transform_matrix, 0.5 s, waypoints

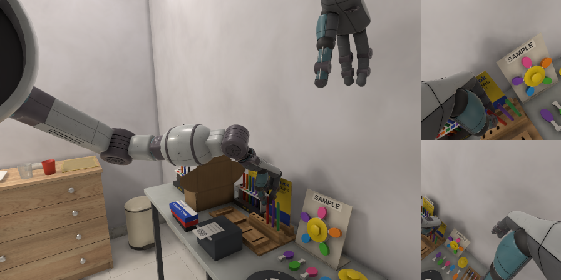R 602 -415 546, 0 0 -100, 100 0 0, 119, tips 21 -14 152, 30 130 154, 6 130 155. L 746 -139 143, 0 0 -100, -98 19 0, 0, tips 21 -44 152, 25 -69 154, 9 -54 89. Base. Camera 77 -639 542, 63 75 -21, 76 -65 -4
right matrix: -0.001 1.000 0.001 0.602 1.000 0.001 -0.001 -0.415 -0.001 0.001 -1.000 0.546; gripper: 0.119; thumb: 0.021 -0.014 0.152; index: 0.030 0.130 0.154; middle: 0.006 0.130 0.155
left matrix: -0.188 -0.982 0.005 0.746 -0.982 0.188 -0.001 -0.139 0.000 -0.005 -1.000 0.143; gripper: 0.000; thumb: 0.021 -0.044 0.152; index: 0.025 -0.069 0.154; middle: 0.009 -0.054 0.089
base: 0.000 0.000 0.000

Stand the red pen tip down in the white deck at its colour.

right matrix: -0.001 1.000 0.002 0.601 1.000 0.001 -0.001 -0.415 -0.001 0.002 -1.000 0.546
left matrix: -0.188 -0.982 0.005 0.746 -0.982 0.188 0.000 -0.134 -0.001 -0.005 -1.000 0.218; thumb: 0.022 -0.057 0.149; index: 0.027 -0.056 0.150; middle: 0.009 -0.054 0.083
